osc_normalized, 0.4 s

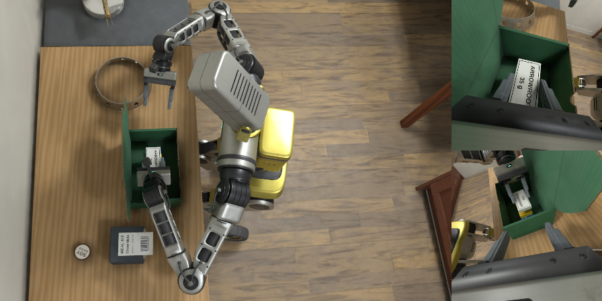R 344 -90 159, -2 82 -57, 100 3 0, 74. L 326 101 88, 16 -74 -66, -98 -21 0, 51. Base. Camera 195 574 1650, -7 -33 -94, -99 -12 12

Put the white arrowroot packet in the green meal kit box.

[0.000, 0.000, 0.000, 0.000, 0.000, 0.000, -0.35, 0.000, -0.002, -0.150, -0.003, 0.004, 0.001, -0.17, 0.000, 0.000, 0.000]
